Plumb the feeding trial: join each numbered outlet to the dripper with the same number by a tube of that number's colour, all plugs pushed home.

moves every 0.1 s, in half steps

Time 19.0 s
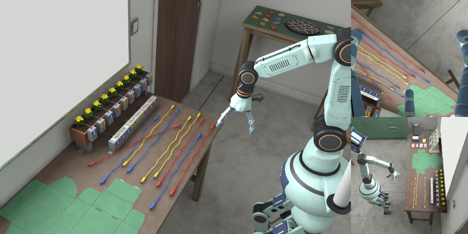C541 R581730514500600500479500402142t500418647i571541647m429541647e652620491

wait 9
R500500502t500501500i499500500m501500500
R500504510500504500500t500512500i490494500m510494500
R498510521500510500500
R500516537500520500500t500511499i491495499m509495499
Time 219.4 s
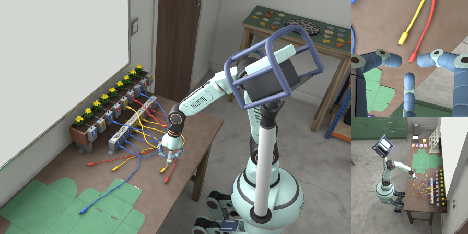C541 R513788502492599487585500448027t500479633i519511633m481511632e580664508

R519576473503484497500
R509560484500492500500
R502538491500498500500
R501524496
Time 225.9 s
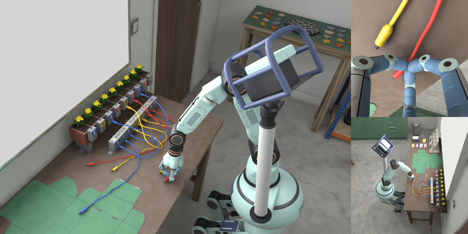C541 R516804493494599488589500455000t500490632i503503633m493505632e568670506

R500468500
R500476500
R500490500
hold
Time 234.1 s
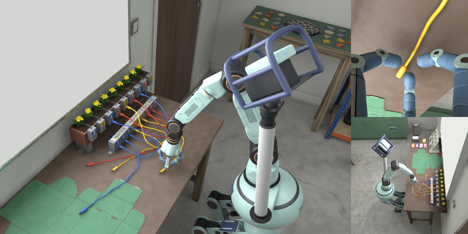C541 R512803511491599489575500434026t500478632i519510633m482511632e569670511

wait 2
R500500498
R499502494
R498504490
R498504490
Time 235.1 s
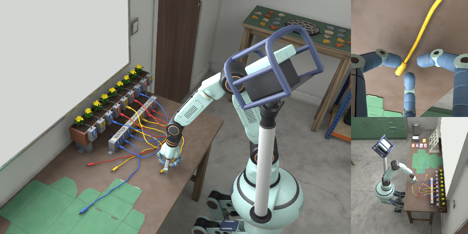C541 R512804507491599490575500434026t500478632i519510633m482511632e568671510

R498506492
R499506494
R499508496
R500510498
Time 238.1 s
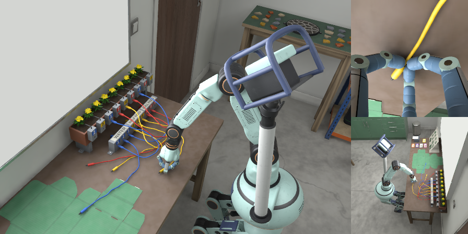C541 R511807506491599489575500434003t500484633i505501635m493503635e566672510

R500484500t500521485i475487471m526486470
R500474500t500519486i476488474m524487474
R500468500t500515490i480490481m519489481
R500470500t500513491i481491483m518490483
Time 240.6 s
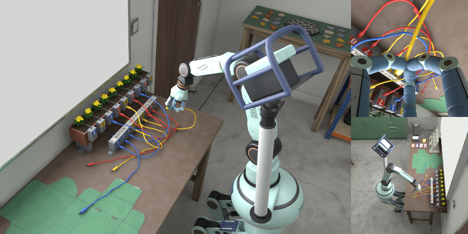C541 R515767578477597501492500400000t500488633i505501633m496503633e583666521

R488492613503542505500t500523479i469484462m529483462
R486496614503542505500t500524478i469483460m530483460
R482500613503540503500i468483459
R477506610503534503500t500525477m530482458
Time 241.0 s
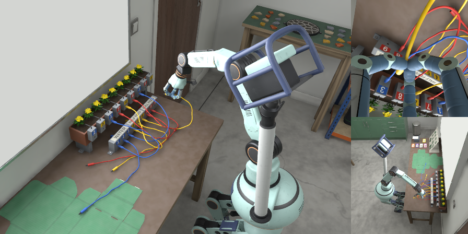C541 R512766603476596510461500408000t500488633i505501633m496502634e577673533

R472512607503528503500i468483458m531482458
R466518604503520503500
R461522593502512502500
R460526579m531482457
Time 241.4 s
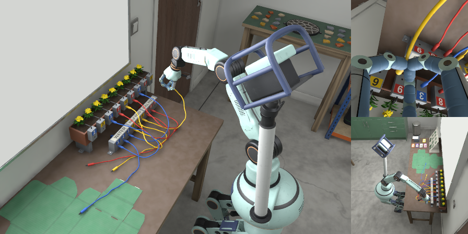C541 R505770625476596514447499415000t500488633i505501634m496502634e569686548

R464526559t500525476i468483457
R467524544502500502500
R472520529t500524478i468483460m530483460
R476516520t500521482i471485467m528484467
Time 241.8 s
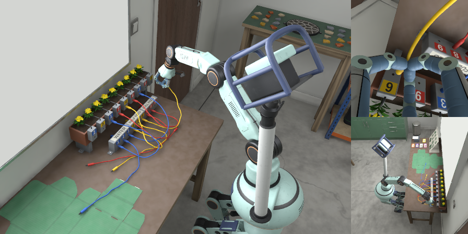C541 R498775636476596515447500415000t500488633i505501634m496502634e564699557

R482512512t500518485i474487473m524486473
R489508507t500515489i478489480m521488480
Rt500513490i479490482m519489482
R498500500
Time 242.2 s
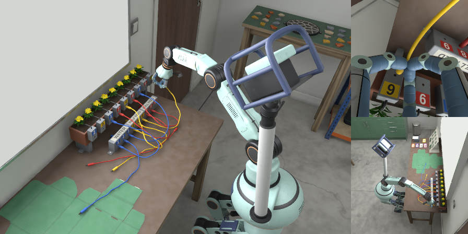C541 R496777638476596515447500415000t500488633i505501634m496502634e563703559

hold
hold
hold
R501502504506500509500
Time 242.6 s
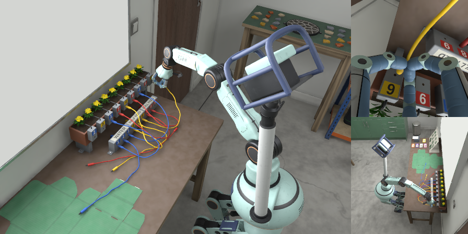C541 R495777638475595516447500415000t500487633i505501634m496502634e562703559

R501506506510500516500
R503506503510500516500t500515488i478489479m521488479
R503504503509500512500t500514490i479490482m519489482
R498504502506500507500
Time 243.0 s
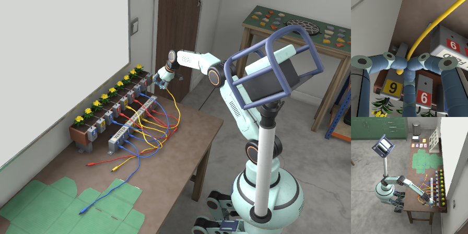C541 R495778639465591522447500415000t500487633i505501634m496502634e566697556

R493504504
R491504504
R493504504
R492504502
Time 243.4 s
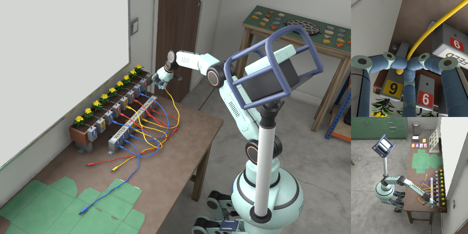C541 R494779640464591523447500415000t500487634i505501634m496502634e565698557

R492502502
R493500504
R491500504
R489500507
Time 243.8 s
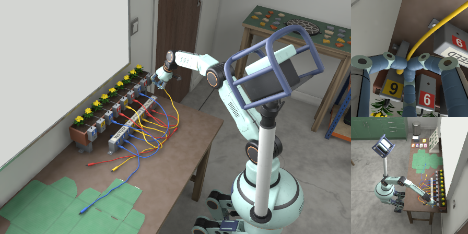C541 R492779640465591522447500415000t500487633i505501634m496502634e564700558

R489500507t500517487i476488477m522487477
R487500507t500519485i474487473m525486473
R485500505t500521482i472485468m527485468
R483500506t500523479i470484463m529483463
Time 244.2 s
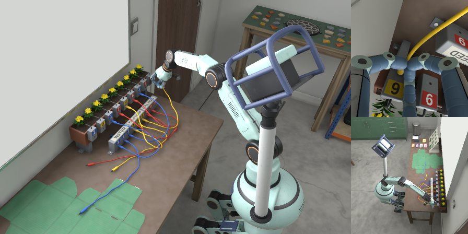C541 R492779641465591522446500416000t500488633i505501634m496502634e563702559

R481500508t500525477i468483459m530483459
R481502506t500526476i467483457m531482457
R483502506
hold
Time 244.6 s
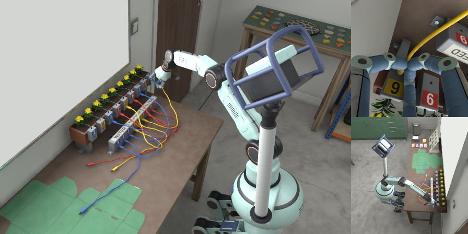C541 R491779641465591522446500416000t500488633i505501634m496503634e563703559

hold
R497500503t500525477i468483458m530482458
R502500500500500500500t500518484i475487471m523486471
R504500499t500503494i495499490m504498490
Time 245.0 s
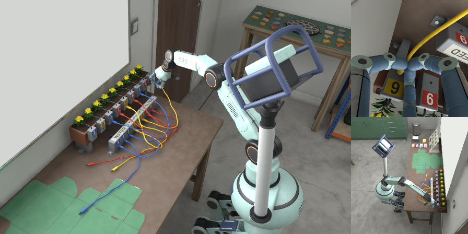C541 R491779641465591522446500416000t500488633i505501634m496503634e563702559

R504500499t500492499i511508498m488507498
R505498497t500490500i514510499m485508499
R509492494t500490502i515510502
R512484489t500495502i508505502
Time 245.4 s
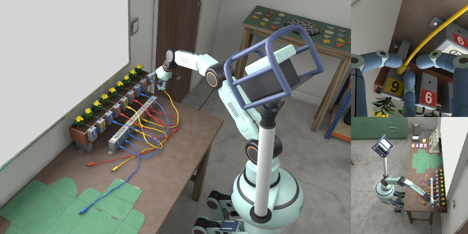C541 R492778640465591522446500416026t500478632i518511632m483510632e564700558

R518476482t500499501i502501501m498501501
R520464463t500501500
R520452440498500498500
R508450416495500497500
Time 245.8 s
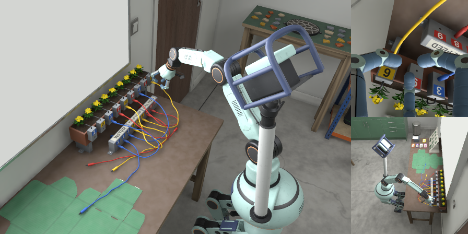C541 R496769630465591522446500416026t500479633i519511633m482510633e568690551

R495454397495500497500
R480464384495500495500
R469474380493500495500
R459482380493500495500
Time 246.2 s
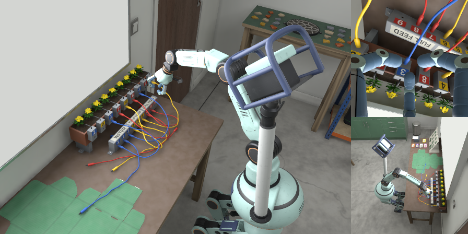C541 R491762605467593518446498416026t500479633i518511633m482510633e570678536

R453488379493500495500
R447494381493500495500
R445500383493500497500
R444504385493500497500
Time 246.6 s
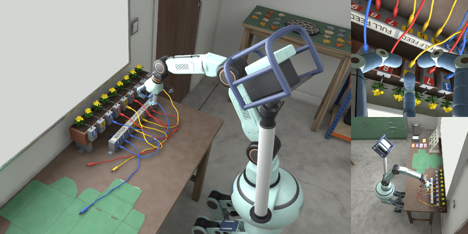C541 R480761578470594515446496416026t500479633i518511633m482510633e569674526

R439508384493500495500
R438514387493500495500
R436518387493500497500
R435522392493500497500
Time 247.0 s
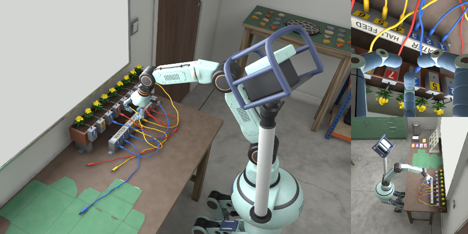C541 R466764553473596511445494417026t500479633i518511633m482510633e563676520

R433530394493500497500
R430536397493500497500
R429542401491500498500
R430552407
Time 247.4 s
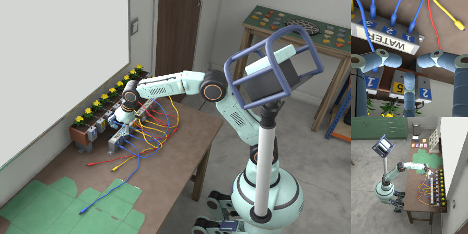C541 R451773531476597506445491417026t500479633i518511633m482510633e551684514

R429562411494500499500
R430570423494500499500
R433580437496500499500
R442582453
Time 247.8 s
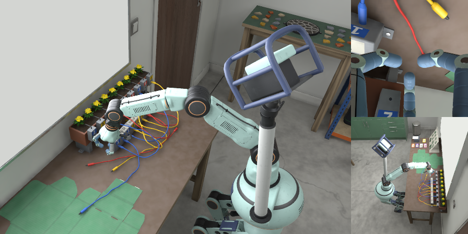C541 R437789514478597503444490418026t500479633i518511633m482510633e536701509

R451578466
R463564482
R476550493
R485534497
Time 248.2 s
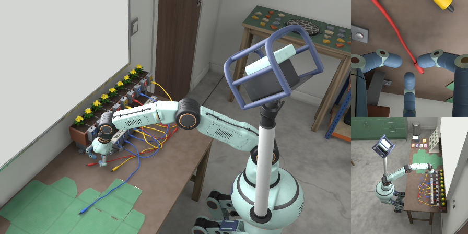C541 R430802511477597503444489418026t500479633i518511633m482510633e528715506

R492518500
R496508501
hold
hold
R500500500
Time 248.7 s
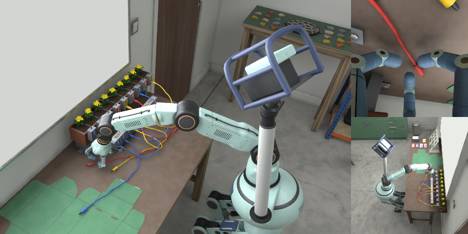C541 R429804511477597503444489418026t500479633i518511633m482510633e527718506

R496502499
R492502500
R490504500
R488504501
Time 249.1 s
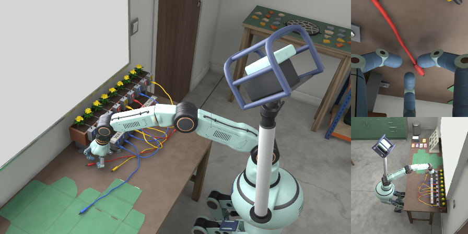C541 R427804510477597503444489418026t500479633i518511633m482510633e526720506

R488502501
R490504500
R492506500
R492506500
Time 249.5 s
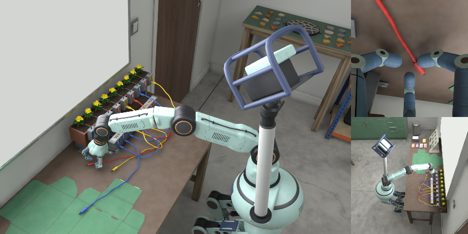C541 R425805510477597503444489418026t500479633i518511633m482510633e525725506

R496508499
R498510498
R500510500
R500510500
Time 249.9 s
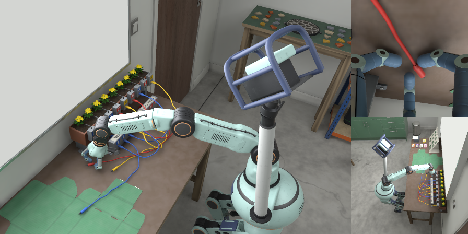C541 R425807510477597503445489418026t500479633i518511633m482510633e524727505

R500508500
R500508500
hold
R500500500
hold
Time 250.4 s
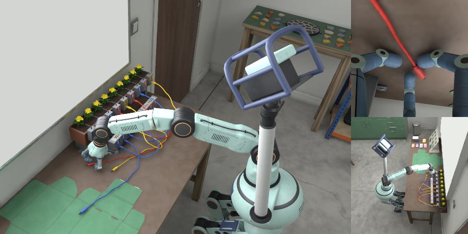C541 R425807510477597503445489418026t500479632i518511632m482510633e524727506

hold
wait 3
Rt500505500i496497501m505497500
R502502500i496497500
Ri496497500
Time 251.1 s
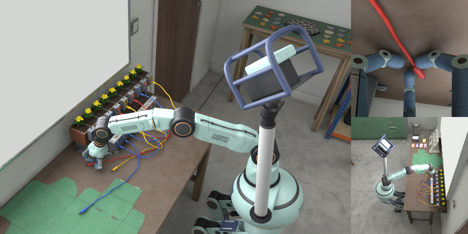C541 R425807510477597503445489418018t500483633i515509632m486508633e524727506

Rt500504500i496497500m505497500
Rt500504500i496497500m505497500
Rt500504500i496498500
Rt500504500i496498500m500500499
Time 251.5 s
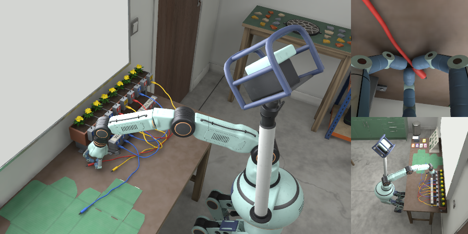C541 R425807510477597503444489418009t500487633i512506633m489505633e524726506

Rt500504500i499500500
Rt500505500
Rt500505500i501500500
Rt500505500
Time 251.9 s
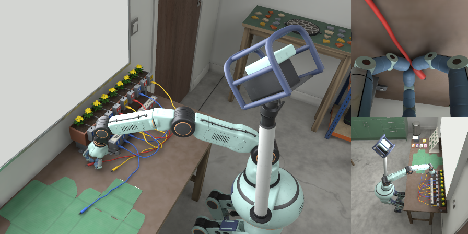C541 R425807510477597503445489418007t500492633i511507633m488506632e524726506

Rt500506500
Rt500506499
Ri500499500
R500498500t500508493i489492492m511494493
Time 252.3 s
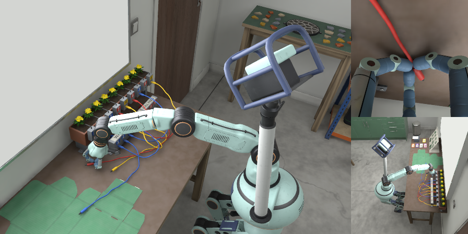C541 R425807510477597503445489418004t500496634i511508633m488506632e524726506

R500494500t500513488i482488485m518490486
R500482500
R500472500m515492488
R500468500
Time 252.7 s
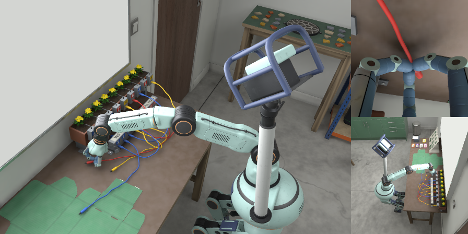C541 R425803510477597503445489418000t500497633i510508632m492504631e525725506

R500472500t500513489
R500482500i483488485m515492487
Rt500514488i482488484m516491486
Ri482487484m517491486
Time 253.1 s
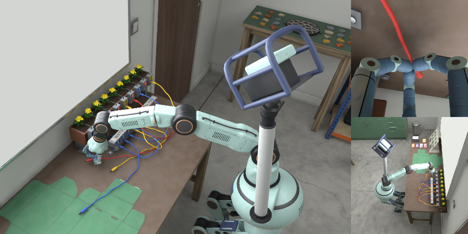C541 R425800510477597503445489418000t500497633i509508632m492504631e525723505

Rt500515487i481487483m517491485
Ri480487482m518490484
R500496498498500500500t500516486i480486481m518490483
R496484493495500505500i479486481m519490483
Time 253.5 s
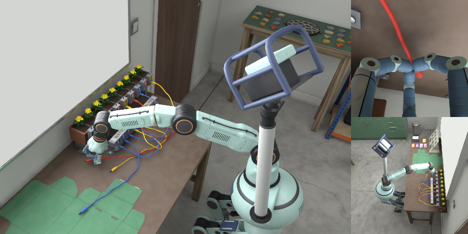C541 R425799510476597502445488418000t500497633i509508632m492504631e525723506

R493466485490500510500t500517485i479486480m519489482
R488442474484498518500i478485479m520489481
R483418463477498526500t500518484i478485478m521489480
R483398451474500530500i477485477m521488479
